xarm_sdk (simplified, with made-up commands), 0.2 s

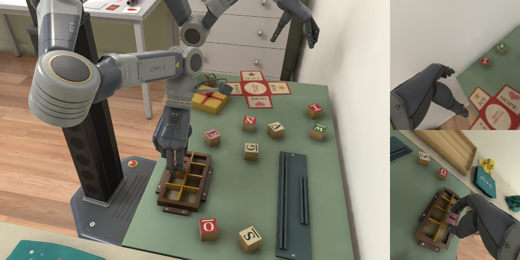R 370 -269 54, -1 7 -100, 7 -100 -7, 30, tips 16 23 124, 24 68 126, 7 69 125, -10 41 59, -21 41 54. L 562 219 172, 0 0 -100, -100 0 0, 96, tips 15 12 123, 21 -106 124, 4 -106 125, -13 -107 122, -28 -104 102. Base. Camera 589 -789 626, -25 72 -65, 95 32 -1
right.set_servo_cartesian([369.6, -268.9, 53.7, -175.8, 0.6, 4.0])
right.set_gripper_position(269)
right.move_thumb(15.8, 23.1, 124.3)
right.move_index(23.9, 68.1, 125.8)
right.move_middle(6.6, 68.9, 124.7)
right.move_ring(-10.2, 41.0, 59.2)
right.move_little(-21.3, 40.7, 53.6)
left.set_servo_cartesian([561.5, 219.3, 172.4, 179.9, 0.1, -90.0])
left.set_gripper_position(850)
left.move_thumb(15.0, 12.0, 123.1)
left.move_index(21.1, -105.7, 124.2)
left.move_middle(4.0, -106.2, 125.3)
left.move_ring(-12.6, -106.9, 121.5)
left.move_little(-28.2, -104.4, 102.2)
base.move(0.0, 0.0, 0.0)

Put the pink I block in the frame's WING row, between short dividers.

right.set_servo_cartesian([368.1, -265.6, 47.0, -178.8, 0.3, 3.9])
right.set_gripper_position(137)
right.move_thumb(17.0, 29.5, 123.2)
right.move_index(23.7, 63.6, 124.9)
right.move_middle(6.5, 66.5, 124.1)
right.move_ring(-10.4, 41.3, 58.9)
right.move_little(-20.8, 40.7, 53.5)
left.set_servo_cartesian([561.5, 219.4, 172.2, 179.9, 0.0, -90.0])
base.move(-0.1, -0.1, 0.0)
